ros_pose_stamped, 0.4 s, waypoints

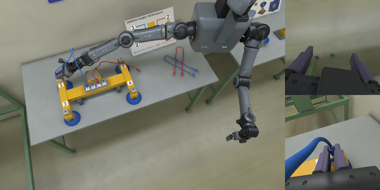R 199 -1085 171, 16 -85 -49, -98 -19 0, 14. L 618 175 4, 0 0 -100, 0 -100 0, 94. Base. Camera 911 -497 1335, -43 1 -90, 1 100 1
right_pose: {position: {x: 0.1988, y: -1.0852, z: 0.1715}, orientation: {x: 0.667, y: -0.550, z: 0.387, w: 0.322}}
right_gripper: {position: 0.0143}
left_pose: {position: {x: 0.6183, y: 0.1747, z: 0.0040}, orientation: {x: 1.000, y: 0.000, z: 0.000, w: 0.001}}
left_gripper: {position: 0.0940}
base: {forward: 0.0000, left: 0.0000, turn_left: 0.000}

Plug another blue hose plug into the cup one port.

right_pose: {position: {x: 0.2033, y: -1.0781, z: 0.1512}, orientation: {x: 0.677, y: -0.550, z: 0.378, w: 0.311}}
right_gripper: {position: 0.0000}
left_pose: {position: {x: 0.6177, y: 0.1766, z: 0.0039}, orientation: {x: 1.000, y: 0.000, z: 0.000, w: 0.000}}
base: {forward: -0.0001, left: -0.0002, turn_left: 0.000}
